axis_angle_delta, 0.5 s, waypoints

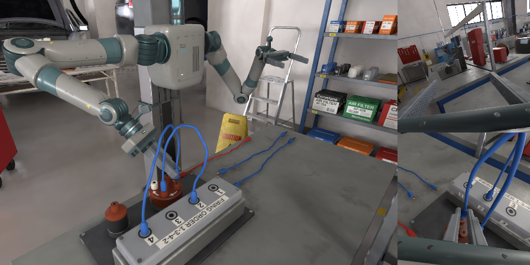R 478 -502 143, 67 27 -69, 38 -93 0, 16. L 553 269 379, 85 -52 -7, -52 -85 -10, 128. Base. Camera 913 -937 573, -55 71 -44, 79 62 1

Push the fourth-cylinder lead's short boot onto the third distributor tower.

right position: -0.1 0.1 -1.4; rotation: 0.29 -0.96 0.01 1.0; gripper: 0.0
left rotation: -0.27 -0.92 0.28 0.1
base: 0.0 0.0 0.0
